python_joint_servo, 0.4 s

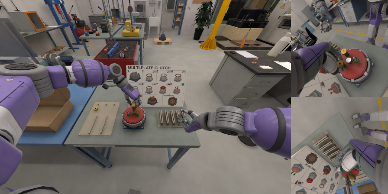R joints 89 57 -108 128 49 -44 -125, 410 -91 1021, 75 57 -33, -36 -6 -93, 14, tips 14 23 124, 24 50 125, 7 52 125, -10 43 56. L joints 88 49 -100 80 125 -62 -83, 444 186 984, 0 0 -100, 17 99 0, 18, tips 15 -30 124, 24 -64 125, 6 -63 125, -10 -42 56. Torso joints 539. Base. Head 14 45. Camera 83 20 1437, 69 17 -70, 24 -97 0
right.servo_j([1.556, 1.001, -1.888, 2.235, 0.851, -0.760, -2.183])
right.gripper.move(0.014)
right.move_thumb(0.014, 0.023, 0.124)
right.move_index(0.024, 0.050, 0.125)
right.move_middle(0.007, 0.052, 0.125)
right.move_ring(-0.010, 0.043, 0.056)
left.servo_j([1.529, 0.847, -1.738, 1.395, 2.181, -1.086, -1.443])
left.gripper.move(0.018)
left.move_thumb(0.015, -0.030, 0.124)
left.move_index(0.024, -0.064, 0.125)
left.move_middle(0.006, -0.063, 0.125)
left.move_ring(-0.010, -0.042, 0.056)
torso.move(0.539)
base.move(0.000, 0.000, 0.000)
head.move(0.240, 0.779)

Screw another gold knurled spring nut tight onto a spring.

right.servo_j([1.554, 1.003, -1.889, 2.235, 0.850, -0.758, -2.184])
right.move_thumb(0.013, 0.023, 0.124)
right.move_index(0.024, 0.050, 0.126)
left.servo_j([1.551, 0.518, -1.776, 1.003, 2.133, -1.660, -2.237])
left.gripper.move(0.004)
left.move_thumb(0.016, -0.049, 0.118)
left.move_index(0.023, -0.055, 0.122)
left.move_middle(0.006, -0.056, 0.121)
